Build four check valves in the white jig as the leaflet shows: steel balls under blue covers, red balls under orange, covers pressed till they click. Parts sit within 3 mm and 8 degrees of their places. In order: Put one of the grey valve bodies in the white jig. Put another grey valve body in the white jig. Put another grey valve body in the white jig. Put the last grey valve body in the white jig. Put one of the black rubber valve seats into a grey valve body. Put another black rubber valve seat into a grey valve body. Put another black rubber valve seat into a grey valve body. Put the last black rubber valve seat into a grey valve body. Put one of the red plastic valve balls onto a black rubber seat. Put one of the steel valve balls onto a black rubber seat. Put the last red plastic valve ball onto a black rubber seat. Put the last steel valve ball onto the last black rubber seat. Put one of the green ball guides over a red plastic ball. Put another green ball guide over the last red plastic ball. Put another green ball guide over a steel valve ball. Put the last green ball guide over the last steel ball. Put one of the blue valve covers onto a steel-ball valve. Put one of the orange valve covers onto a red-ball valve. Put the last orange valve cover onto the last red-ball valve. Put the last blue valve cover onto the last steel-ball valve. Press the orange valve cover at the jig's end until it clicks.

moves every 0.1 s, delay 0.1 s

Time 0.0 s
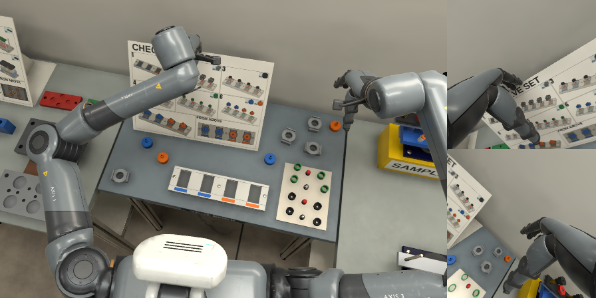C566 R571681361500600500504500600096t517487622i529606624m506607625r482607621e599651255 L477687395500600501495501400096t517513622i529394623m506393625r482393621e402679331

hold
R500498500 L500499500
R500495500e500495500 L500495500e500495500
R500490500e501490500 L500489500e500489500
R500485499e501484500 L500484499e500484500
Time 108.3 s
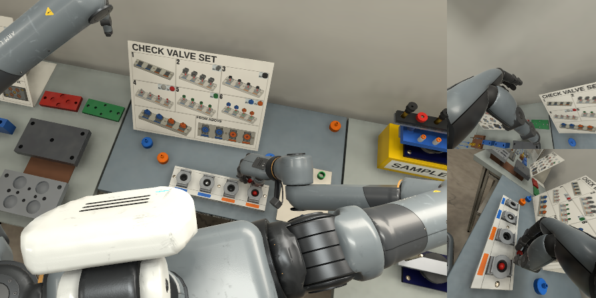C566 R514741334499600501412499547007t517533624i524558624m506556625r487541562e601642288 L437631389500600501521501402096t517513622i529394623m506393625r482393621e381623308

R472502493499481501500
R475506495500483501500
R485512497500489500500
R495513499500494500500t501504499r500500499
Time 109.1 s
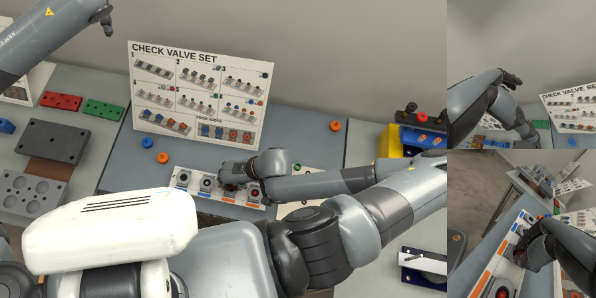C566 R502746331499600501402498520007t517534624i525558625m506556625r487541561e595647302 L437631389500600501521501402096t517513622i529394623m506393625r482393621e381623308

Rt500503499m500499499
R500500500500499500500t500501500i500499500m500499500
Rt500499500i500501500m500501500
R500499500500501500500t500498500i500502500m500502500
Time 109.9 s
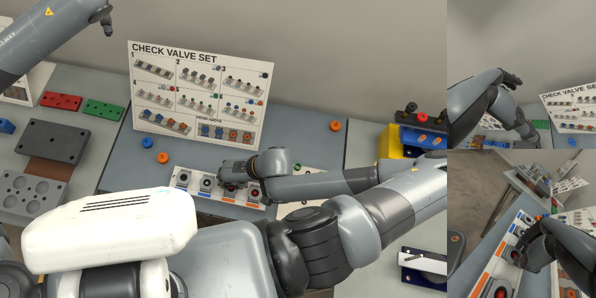C566 R502743331499600501403498524013t517530624i525561625m506559625r487541561e596645301 L437631389500600501521501402096t517513622i529394623m506393625r482393621e381623308

R513477494500516499500r500499504
R519482491500517500500m500503500r500499504
R525490489500518500500r500500503
R528498488500518500500
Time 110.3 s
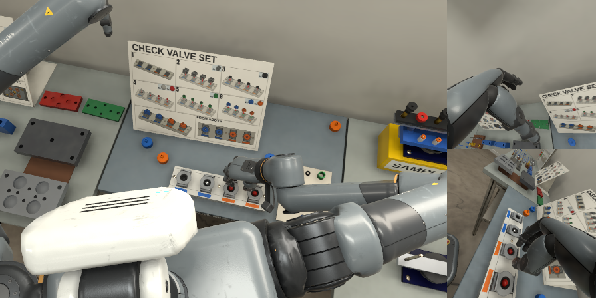C566 R509734328499600501412499547024t517526624i525567625m506567625r487540565e601639291 L437631389500600501521501402096t517513622i529394623m506393625r482393621e381623308

R528504488500517500500
R528508488500517500500
R528509488500518500500
R528509488500518500500
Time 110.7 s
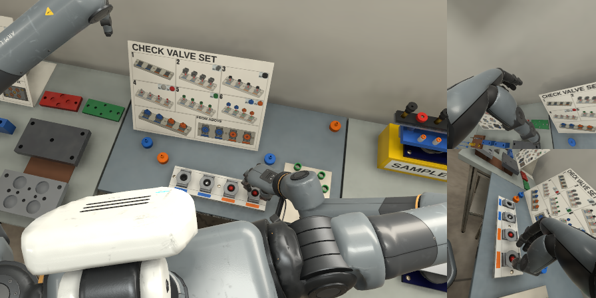C566 R521736323499600501428499569024t517526624i525567625m506567625r487540566e604633280 L437631389500600501521501402096t517513622i529394623m506393625r482393621e381623308

R527509488500518500500e503498472
R528510489500518500500
R528510489500517500500
R527509488500517500500
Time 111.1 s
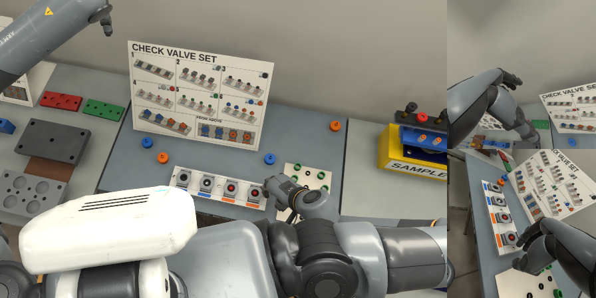C566 R534740319499600501450499586024t517526624i525567625m506567625r487540566e605632268 L437631389500600501521501402096t517513622i529394623m506393625r482393621e381623308

R528509488500518500500
R528509489500518500500
R528509489500518499500
R527509489500517499500e495504474
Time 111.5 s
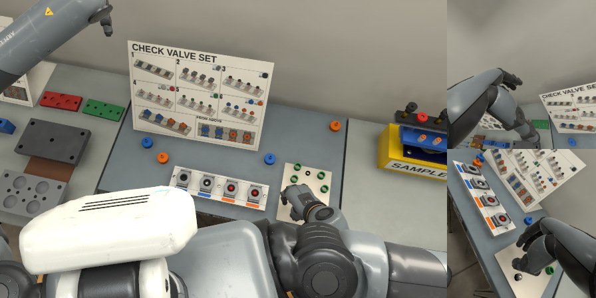C566 R546744314499600501475499597024t517526624i525567625m506567625r487540566e604633253 L437631389500600501521501402096t517513622i529394623m506393625r482393621e381623308

R522510491500515500500
R516510494500512500500
R508506497
R503502499500502500500
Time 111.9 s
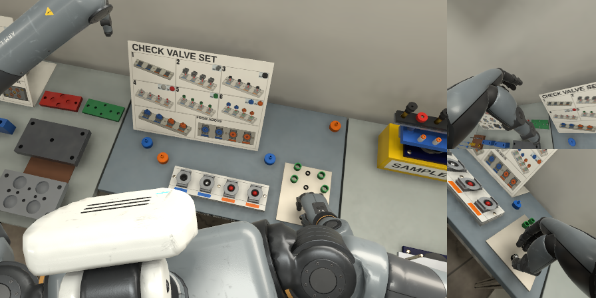C566 R555748310499600501495499600024t517526624i525567625m506567625r487540566e602636243 L437631389500600501521501402096t517513622i529394623m506393625r482393621e381624308

hold
hold
R500509500t500503500i500497500m500497500
R500516500t500506500i500495500m500495500
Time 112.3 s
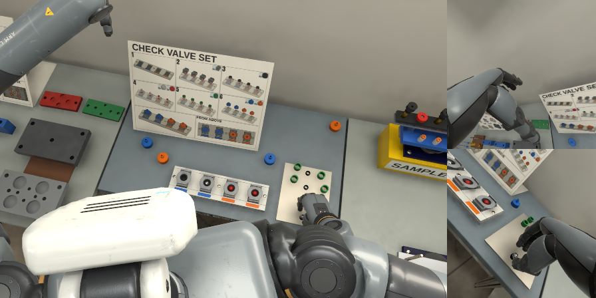C566 R555748310499600501495499600024t517526624i525567625m506567625r487540566e602636242 L437631389500600501521501402096t517513622i529394623m506393625r482393621e381624308

R499512501m500495500
Rt500505500i500495500m500494500
Rt500505500i500495500m500494500
R500500499i500495500m500494500
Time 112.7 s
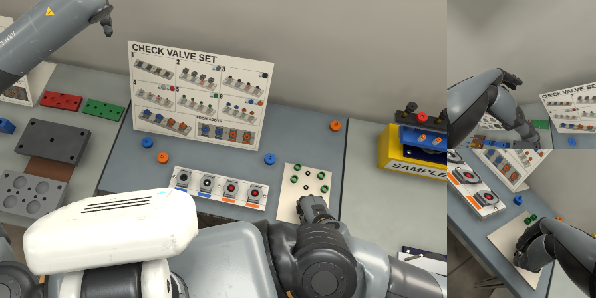C566 R555753310499600501495499600012t517532624i525561625m506561625r487540566e601641241 L437631389500600501521501402096t517513622i529394623m506393625r482393621e381624308

Rt500499500i499495500m500494500
Rt500499500m500494500
Rt500504499i500498499m500499499
R500499500t500507498m500500498r500500498
